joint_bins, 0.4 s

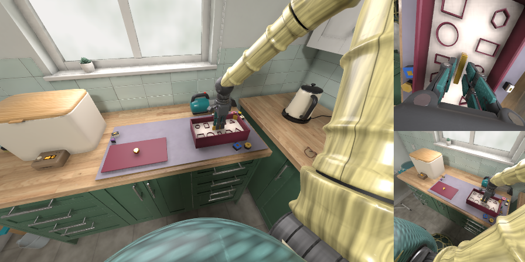R joints 152 25 1 116 -37 -40 117, 644 -357 93, 0 0 -100, 99 -14 0, 24. Torso joints 637. Base. Head -20 42. Camera 129 -30 582, 69 -26 -67, -35 -94 0

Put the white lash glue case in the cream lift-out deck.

134 131 134 114 133 107 122 55 128 128 128 128 128 128
